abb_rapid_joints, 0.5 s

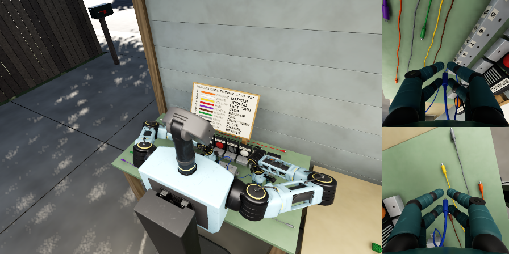R joints 78 52 -106 116 -114 86 87, 386 -236 141, 0 -27 -96, -95 29 -8, 4, tips 19 -10 131, 19 10 131, -19 12 132, -19 -11 132. L joints 67 41 -94 116 -122 67 103, 410 59 149, 17 -22 -96, 91 41 7, 4, tips 19 10 131, 19 -10 131, -19 -12 132, -19 11 131. Torso joints 819. Base. Camera -294 -269 1154, 62 42 -66, 49 -87 -9
T_ROB_R: MoveAbsJ [77.9,51.6,-105.6,116.3,-114.2,85.9,87.4], vmax, fine, tool0;
T_ROB_R: g_MoveTo 4.2;
T_ROB_R: Set_thumb [18.6,-10.3,131.1];
T_ROB_R: Set_index [18.6,10.0,131.4];
T_ROB_R: Set_middle [-18.6,11.9,131.8];
T_ROB_R: Set_ring [-18.6,-11.4,131.7];
T_ROB_L: MoveAbsJ [67.4,40.5,-93.6,115.7,-121.6,67.0,103.3], vmax, fine, tool0;
T_ROB_L: g_MoveTo 3.6;
T_ROB_L: Set_thumb [18.6,10.1,131.3];
T_ROB_L: Set_index [18.6,-9.8,130.7];
T_ROB_L: Set_middle [-18.6,-12.0,131.7];
T_ROB_L: Set_ring [-18.6,11.2,131.4];
Set_torso [819.3];
Set_base [0.0,0.0,0.0];

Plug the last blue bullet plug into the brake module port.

T_ROB_R: MoveAbsJ [75.1,60.6,-102.4,122.4,-113.4,72.9,87.2], vmax, fine, tool0;
T_ROB_R: g_MoveTo 3.7;
T_ROB_R: Set_thumb [18.6,-10.8,131.0];
T_ROB_R: Set_index [18.6,9.5,130.7];
T_ROB_R: Set_middle [-18.6,-10.2,120.8];
T_ROB_R: Set_ring [-18.6,9.6,120.7];
T_ROB_L: MoveAbsJ [67.4,31.3,-88.7,98.3,-123.1,67.5,118.9], vmax, fine, tool0;
T_ROB_L: g_MoveTo 4.0;
T_ROB_L: Set_thumb [18.6,10.8,131.0];
T_ROB_L: Set_index [18.6,-9.8,130.6];
T_ROB_L: Set_middle [-18.6,10.2,120.6];
T_ROB_L: Set_ring [-18.6,-8.8,122.3];
Set_torso [820.9];
Set_base [0.3,0.0,0.0];
